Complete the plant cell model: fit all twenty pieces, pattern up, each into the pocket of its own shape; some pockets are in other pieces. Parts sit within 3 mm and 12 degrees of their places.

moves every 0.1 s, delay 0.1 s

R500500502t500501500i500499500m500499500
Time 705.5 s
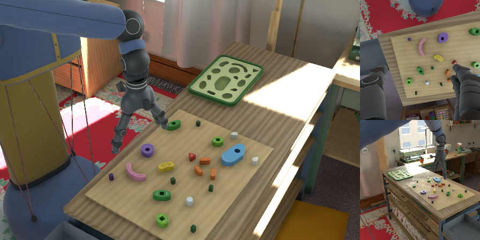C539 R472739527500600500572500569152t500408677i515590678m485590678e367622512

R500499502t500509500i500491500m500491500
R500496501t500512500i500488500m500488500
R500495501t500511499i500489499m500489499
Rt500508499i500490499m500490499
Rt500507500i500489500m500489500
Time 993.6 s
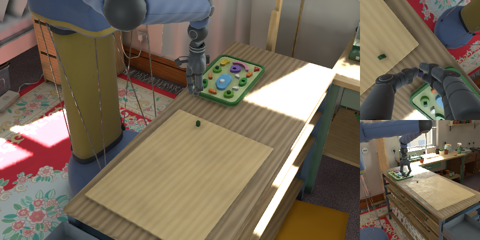C539 R520774640499600499477501597003t500486676i515507677m485516679e466649558

R539500555500499500500e553499540
R539501556e550499542
R539500555e545495542
R536501552500499499500e543481548
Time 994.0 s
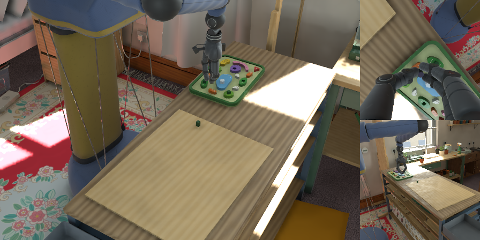C539 R536774664499600500475500597003t500486676i515507677m485516679e491651576

R534500549e538479547
R531499544e530489540
R527501540t500503499m500492497e523500531
R524502533e519499528
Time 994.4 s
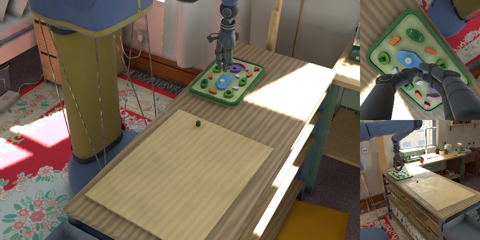C539 R551775685499600499475501597003t500486676i515507677m485516679e508647597

R520503529
R516504525
R513506519
R508508511
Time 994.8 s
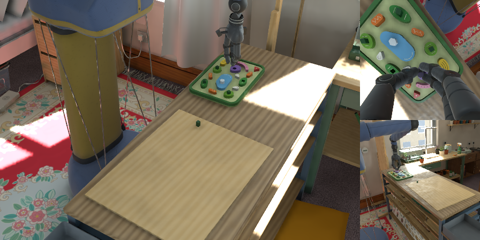C539 R560775698499600499475500597003t500486677i515507677m485516678e516649609

R503509506
R500506502
R500503500
hold
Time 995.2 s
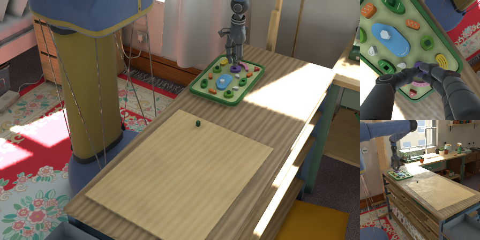C539 R562778701499600499475500597003t500486677i515507677m485516678e518651612

R499501501
hold
hold
hold
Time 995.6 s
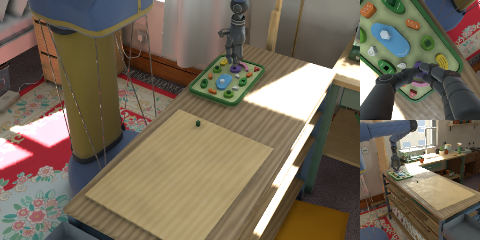C539 R562779700500600500475500597003t500486677i515507677m485516678e518652612

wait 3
R499501500
hold
R500501501
hold
hold
R499503501
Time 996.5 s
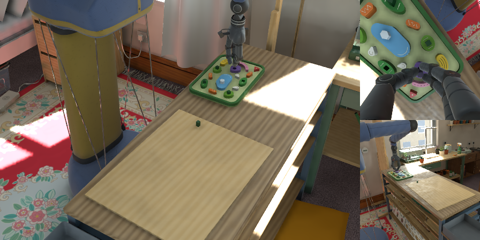C539 R562779700500600500475500597003t500486677i515507677m485516678e518652612

R499506500
R500507500500499499500
R500506501
R499506501
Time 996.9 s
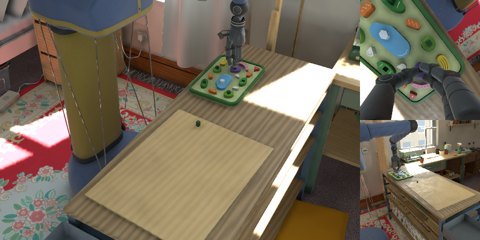C539 R562780700500600500474500597003t500486677i515507677m485516678e518653612

R499506501
R500505500
R500504500
R500504501
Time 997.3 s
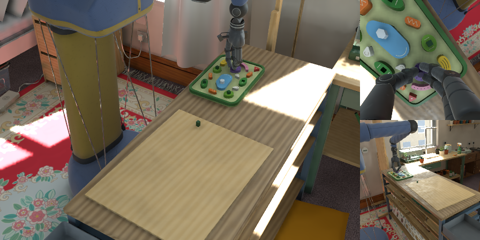C539 R562783700500600500474500597003t500486677i515507677m485516678e518654612

R499505501
R499505501
R500501501
hold
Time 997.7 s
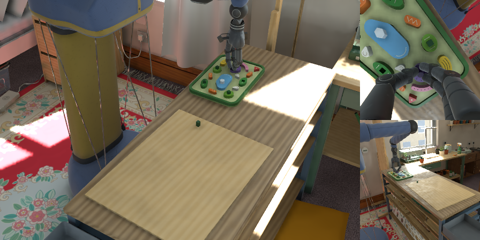C539 R562784700501600500474500597003t500486677i515507677m485516678e518655612

hold
R499501501
hold
hold
